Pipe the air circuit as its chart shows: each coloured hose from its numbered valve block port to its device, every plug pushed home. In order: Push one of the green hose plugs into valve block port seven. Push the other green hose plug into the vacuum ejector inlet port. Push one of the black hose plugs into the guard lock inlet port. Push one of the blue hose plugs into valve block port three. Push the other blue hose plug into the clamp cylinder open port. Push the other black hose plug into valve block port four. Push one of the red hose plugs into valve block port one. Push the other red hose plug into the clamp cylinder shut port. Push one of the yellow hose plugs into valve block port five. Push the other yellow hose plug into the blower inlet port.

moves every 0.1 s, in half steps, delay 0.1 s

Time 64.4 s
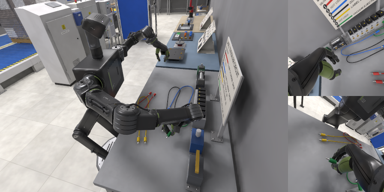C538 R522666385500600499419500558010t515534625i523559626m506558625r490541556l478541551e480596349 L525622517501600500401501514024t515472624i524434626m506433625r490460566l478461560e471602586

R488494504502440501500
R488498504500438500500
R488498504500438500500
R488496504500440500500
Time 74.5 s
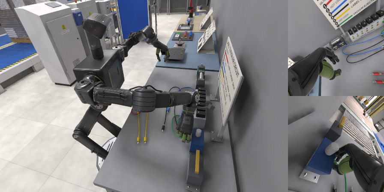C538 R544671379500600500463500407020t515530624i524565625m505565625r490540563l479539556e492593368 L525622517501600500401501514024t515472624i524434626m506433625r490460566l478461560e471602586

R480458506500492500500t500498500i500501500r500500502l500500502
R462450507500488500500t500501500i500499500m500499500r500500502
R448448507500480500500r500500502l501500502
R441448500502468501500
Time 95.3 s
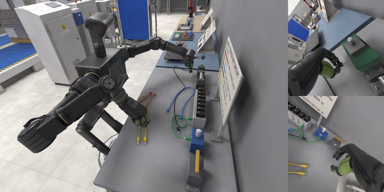C538 R487625368500600500593500464025t516527624i524566625m506566625r490540566l479539559e403598334 L591670556500600500470500405009t515466624i524442626m506442625r490457556l478458551e515607565

Lt503485495i498511496m500505498
hold
hold
hold
L504498498502476504500
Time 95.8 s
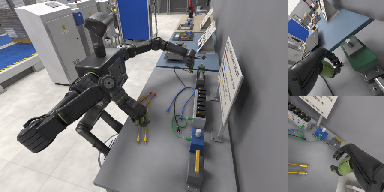C538 R486624368500600500593500464025t516527624i524566625m506566625r490540566l479539559e403598334 L592670555500600500470500405010t515466624i523442626m506442625r490457556l478458551e516607563

L508496495503456507500
L510498492502466504500t502483494m500506497
L508498495
L507496497t502484495m500505498
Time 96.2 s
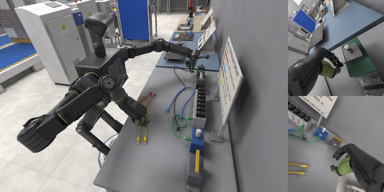C538 R487624368500600500593500464025t516527624i524566625m506566625r490540566l479539559e403598334 L594671555497600501491500400010t515466624i523442626m506442625r490457556l478458551e521608555

L507496500
L508498498
L509498497
L508498495
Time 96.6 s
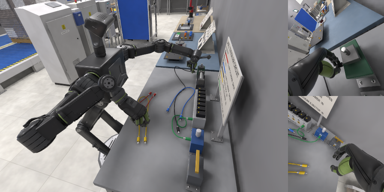C538 R486624368500600500593500464025t516527624i524566625m506566625r490540566l479539559e402598334 L596670554497600501491501400010t515466624i523442626m506441625r490457556l478458551e523609552

L507498497
L506498499
L504498498t504483494m499507497
L504498498t505481493m499508496
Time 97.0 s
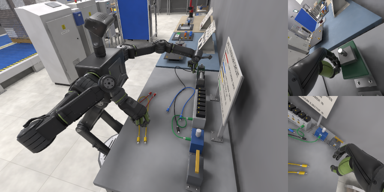C538 R486624368500600500593500464025t516527624i524566625m506566625r490540566l479539559e403598334 L598670554497600501492501400010t514466624i523442626m506441625r490457556l478458551e524609549

Lt505479492i498512495m500509496
Lt505478492i498513495m500510496
hold
Lt506474489i497515494m499512494
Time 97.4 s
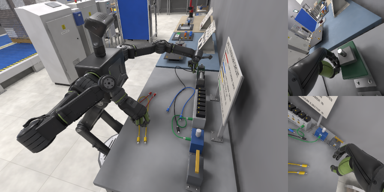C538 R486624368500600500593500464025t516527624i524566625m506566625r490540566l479539559e403598334 L598670554497600501492501400009t514466624i524442625m506441625r490457556l478458551e524609549

L506498494499500497500t508461479i496522490m499519490r500500501
L511498490497500493500t509458475i496524488m499520488
L514498490493500493500m499521488
L515498491489500495500t509459476i497525488r500500499
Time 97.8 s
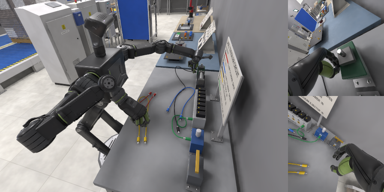C538 R486624368500600500593500464025t516527624i524566625m506566625r490540566l479539559e403598334 L599670553499600500492500400008t514464623i522442626m506441625r490457556l478458551e524609549

L516496489485502498500
L518496487482502498500
L518498483485502498500
L518498479t508458475i494525488m498524487
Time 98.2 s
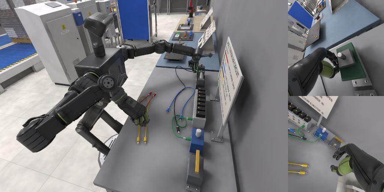C538 R486624368500600500593500464025t516527624i524566625m506566625r490540566l479539559e403598334 L600670553499600491493491401008t513464623i524442626m507440625r490457556l478458551e524609549

L515496476509504494500
L510496473523504491500
L511496476526504488500
L512498481522504488500
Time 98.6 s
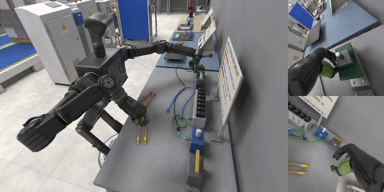C538 R486624368500600500593500464025t516527624i524566625m506566625r490540566l479539559e403598334 L601670552502600500493500400007t512462623i526441626m505439626r490457556l478458551e525609547

L512498489506504494500
L513498494491504499500
hold
L514498493494502498500
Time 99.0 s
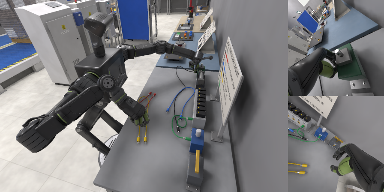C538 R486624368500600500593500464025t516527624i524566625m506566625r490540566l479539559e403598334 L601670552504600504493505400007t511462623i526442626m505439626r490457556l478458551e525610547

L513498491
hold
L513498491499504497500
Lt510459477i493524489
L503498495496504500500t508469485i494518492m500519490r500501502l500501501
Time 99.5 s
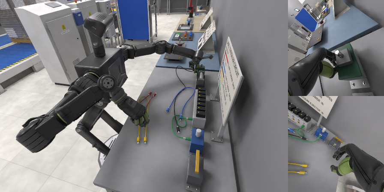C538 R486624368500600500593500464025t516527624i524566625m506566625r490540566l479539559e403598334 L601670553504600503493503400007t511463623i526442626m505439626r490457556l478458551e525610547

L496498500493504503500t505492497i498504497m501505496r500502506l500501503
L491498503494502506500t504508501i500494499m501496499r500503506l501503506
L491496503498500506500t504510501i500493499m502494499r500501507l501502507
L493488503501502503500t503511502i499493500m502494500
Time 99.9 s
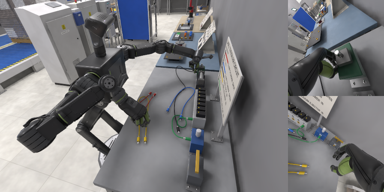C538 R487624368500600500593500464025t516527624i524566625m506566625r490540566l479539559e402598334 L600671552501600499491500400011t513465623i524439625m505438625r490460561l478460554e524609549

L493480503500506500500t501506501i500496500m502497500r500499503
L486466507501514498500t500501500i500499500m501500500
L474456507500520500500i500501500
L460454500500528500500
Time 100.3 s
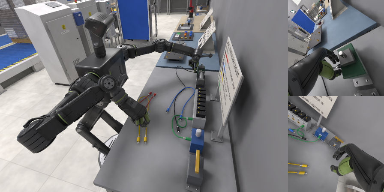C538 R486624368500600500593500464025t516527624i524566625m506566625r490540566l479539559e402598334 L599666553501600500486500401026t516474625i524433625m507433625r490459565l479461559e522607553

L448458485500534500500
L446472451500538500500
L450486418499542502500
L455496395499542502500
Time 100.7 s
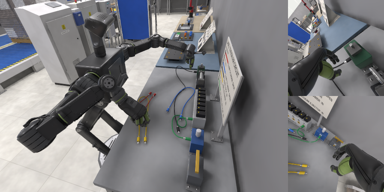C538 R486624368500600500593500464025t516527624i524566625m506566625r490540566l479539559e402598334 L588658547501600500459501409024t516473624i524434625m507434625r490459566l479461559e513603567

L458498383500542500500
L459500379500544500500
L458502383499544502500e519492474
L457502385499544502500
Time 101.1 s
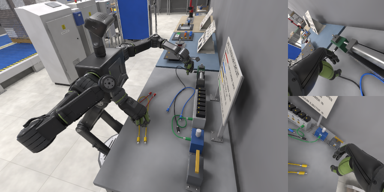C538 R486624368500600500593500464025t516527624i524566625m506566625r490540566l479539559e403598334 L579658521501600501432501427024t516473624i524434625m507434625r490459566l479461559e516602563

L458500383499544502500
L458502383499544502500
L460502384500544500500
L460502384500544500500
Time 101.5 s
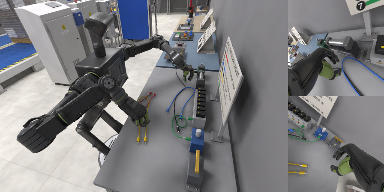C538 R486624368500600500593500464025t516527624i524566625m506566625r490540566l479539559e403598334 L571659499500600500414501450024t516473624i524434625m507434625r490459566l479461559e520602557

L460500384499542502500
L458500383497542501500
L457502385498544499500
L459502386500544500500
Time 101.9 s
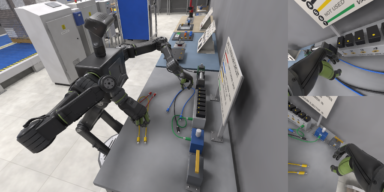C538 R486624368500600500593500464025t516527624i524566625m506566625r490540566l479539559e403598334 L563659473500600500402500480024t516473624i524434625m507434625r490459566l479461559e526602544

L459502386499544502500
L459500386497544501500
L461502390498542499500
L467506403498536499500
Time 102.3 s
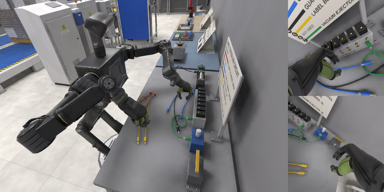C538 R486625367500600500593500464025t516527624i524566625m506566625r490540566l479539559e403598334 L553660444500600501402500518024t516473624i524434625m507434625r490459566l479461559e531603523

L473510423497530501500
L483512456497518501500
L490512482498508499500
L498506496
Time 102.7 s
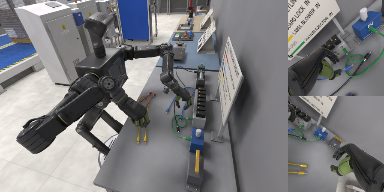C538 R486625367500600500593500464025t516527624i524566625m506566625r490540566l479539559e403598334 L548663429500600500407500536024t516473624i524434625m507434625r490459566l479461559e531605515

L499500502
hold
hold
L499498502
hold
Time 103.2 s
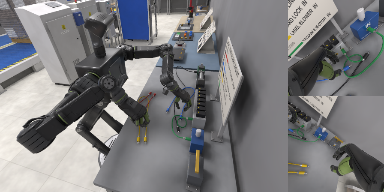C538 R486624367500600500593500464025t516527624i524566625m506566625r490540566l479539559e403598334 L548664429501600500407501536024t516473624i524434625m507434625r490459566l479461559e531605515

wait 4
L500498504
hold
hold
hold
L495506497500492500500
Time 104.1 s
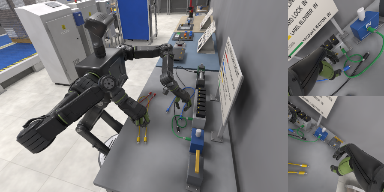C538 R486624367500600500593500464025t516527624i524566625m506566625r490540566l479539559e403598334 L548664429501600500407501536024t516473624i524434625m507434625r490459566l479461559e531605515

L492516490500484500500
L489534484500476500500
L489546481500470500500
L491550485500476500500
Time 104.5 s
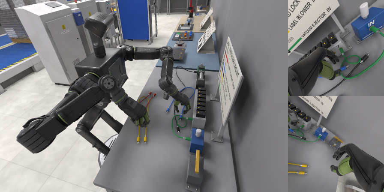C538 R486625367500600500593500464025t516527624i524566625m506566625r490540566l479539559e403598334 L547671425500600500402500520024t516473624i524434625m507434625r490459566l479461559e531610506

L494548491500486500500
L496540500
L500528504
L501514510498508499500
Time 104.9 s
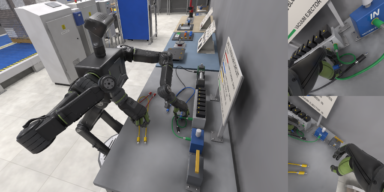C538 R486625367500600500593500464025t516527624i524566625m506566625r490540566l479539559e403598334 L546679424500600500401500513024t516473624i524434625m507434625r490459566l479461559e530614503

L503506514500514500500
L506502520500520500500
L508500524500524500500
L507500523500520500500
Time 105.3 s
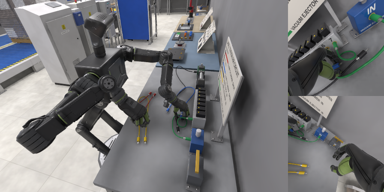C538 R486624367500600500593500464025t516527624i524566625m506566625r490540566l479539559e403598334 L547681427500600500403500525024t516473624i524434625m507434625r490459566l479461559e530614507

L504500517500514500500m500499501
hold
L501500506m499499501
hold
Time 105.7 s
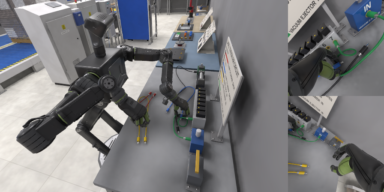C538 R486624368500600500593500464025t516527624i524566625m506566625r490540566l479539559e403598334 L548681429501600500406501534024t515473624i524434625m507434625r490459566l479461559e531613512

Lm499498501
hold
hold
hold
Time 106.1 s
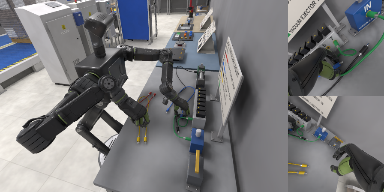C538 R486624367500600500593500464025t516527624i524566625m506566625r490540566l479539559e403598334 L548681429501600500406501534024t515473624i524434625m506434625r490459566l479461559e531613513

L498498503m500498501
L499492502
L499482502
L499466502
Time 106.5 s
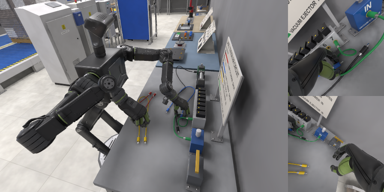C538 R486625367500600500593500464025t516527624i524566625m506566625r490540566l479539559e403598334 L548679429501600500406500533025t515473624i524434625m506433626r490459566l479461559e531612513

L499452502m500501499
L499442502500502500500
L499440502
L499450502
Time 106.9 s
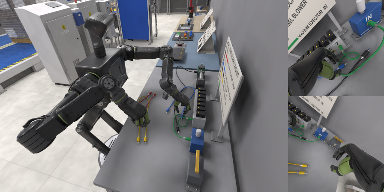C538 R486624367500600500593500464025t516527624i524566625m506566625r490540566l479539559e403598334 L548670429501600500406501534024t515473624i524434625m506434625r490459566l479461559e531608514

L498466503
L499480502
hold
hold
